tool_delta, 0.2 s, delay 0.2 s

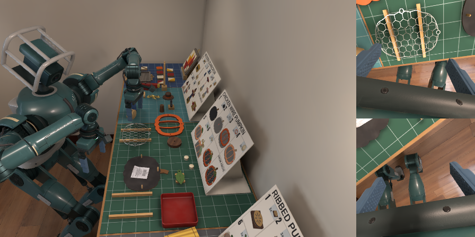R -293 717 777, 0 100 0, -29 0 -96, 110. L -178 697 1094, 0 100 0, -28 0 -96, 110. Base. Camera 863, 2 55 83, 100 -4 0

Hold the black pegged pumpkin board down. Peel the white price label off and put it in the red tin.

R500500500 L500500500 B589489544
